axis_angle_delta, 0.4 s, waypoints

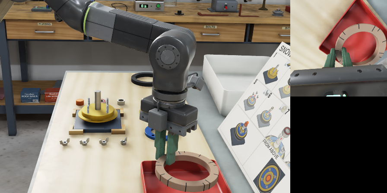R 685 -313 85, 0 0 -100, 72 -69 0, 16. Base. Camera 581 -1016 500, 7 93 -37, 100 -7 4

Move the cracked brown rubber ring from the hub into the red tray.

position: 0.0 0.0 -2.9; rotation: 0.27 -0.96 0.00 0.4; gripper: 0.0
base: 0.0 0.0 0.0
